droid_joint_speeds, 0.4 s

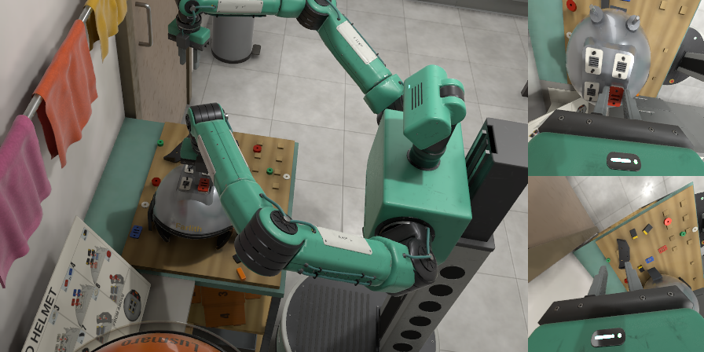R joints 120 36 -111 65 -67 98 -48, 704 -323 308, -1 1 -100, -96 28 1, 33. L joints 125 23 -112 94 -58 82 -25, 570 72 266, 0 0 -100, -100 -5 0, 25. Torso joints 504. Base. Camera 388 966 1350, 3 -66 -75, -98 -15 10

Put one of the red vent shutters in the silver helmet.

[0.00, 0.00, 0.00, 0.00, 0.00, 0.00, 0.00, 0.70, 0.00, 0.00, 0.00, 0.00, 0.00, 0.00, 0.00, 0.63, 0.000, 0.000, 0.000, 0.000]
